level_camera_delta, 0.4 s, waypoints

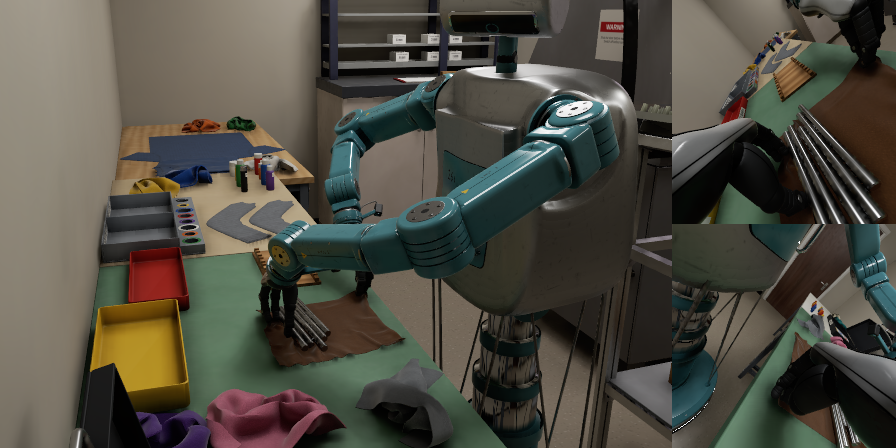R 56 568 1318, 1 100 -6, 24 -6 -97, 0, tips 11 53 119, 21 45 122, 3 58 126. L -109 569 1155, -1 100 1, 47 2 -88, 56, tips 14 -12 125, 21 -82 126, 4 -82 125. Base. Camera 589, 0 31 95, 100 0 0

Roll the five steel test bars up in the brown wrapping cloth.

R500500500t507515491i499490494m502487494 L500498500500500500499t501500500i500501500m500500500 B500500500
